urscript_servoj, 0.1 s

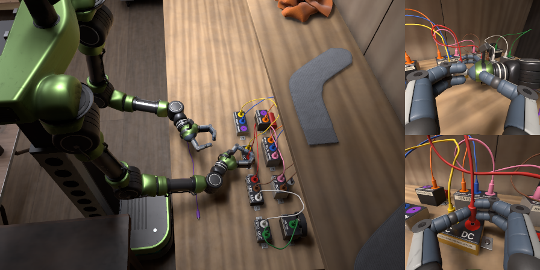R joints -5 4 72 96 -53 -18, 657 -51 71, 95 31 -2, 31 -95 9, 4, tips 0 -11 125, 12 10 130, -12 11 130. L joints -13 -17 101 89 -58 -6, 493 -14 124, 86 -52 -3, -52 -85 -6, 20, tips 0 19 129, 12 -18 131, -12 -18 131. Torso joints 673. Base. Camera 373 -770 1284, 5 57 -82, 100 -10 0
servoj([-0.0875, 0.0720, 1.2481, 1.6726, -0.9265, -0.3170]) # right
rq_move(247) # right
set_thumb([0.000, -0.011, 0.125]) # right
set_index([0.012, 0.010, 0.130]) # right
set_middle([-0.012, 0.011, 0.130]) # right
servoj([-0.2263, -0.2965, 1.7705, 1.5568, -1.0124, -0.1074]) # left
rq_move(214) # left
set_thumb([0.000, 0.019, 0.129]) # left
set_index([0.012, -0.018, 0.131]) # left
set_middle([-0.012, -0.018, 0.131]) # left
set_torso([0.673])
set_base([0.000, 0.000, 0.0000])

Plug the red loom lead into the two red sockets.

servoj([-0.0891, 0.0871, 1.2056, 1.6931, -0.9282, -0.3506]) # right
rq_move(255) # right
set_thumb([0.000, 0.011, 0.108]) # right
set_index([0.012, -0.011, 0.115]) # right
set_middle([-0.012, -0.010, 0.115]) # right
rq_move(213) # left
set_thumb([0.000, 0.020, 0.129]) # left
set_middle([-0.012, -0.019, 0.131]) # left
set_base([0.000, 0.000, -0.0003])
